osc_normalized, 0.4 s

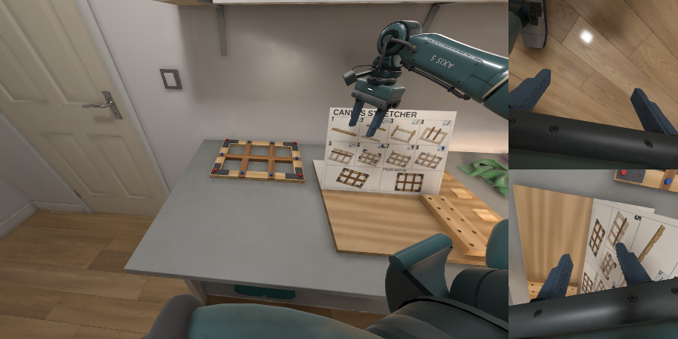R 454 -490 1109, 0 0 -100, 100 -5 0, 60. L 21 369 402, 1 -1 -100, -1 100 -1, 110. Base. Head -20 39. Camera 110 -29 1341, 73 -27 -63, -34 -94 0

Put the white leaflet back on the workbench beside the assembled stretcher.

[-0.044, -0.392, 0.186, 0.001, -0.003, -0.413, -0.08, 0.000, 0.000, 0.000, 0.000, 0.000, 0.000, -1.00, 0.000, 0.000, 0.000, 0.000, 0.000]
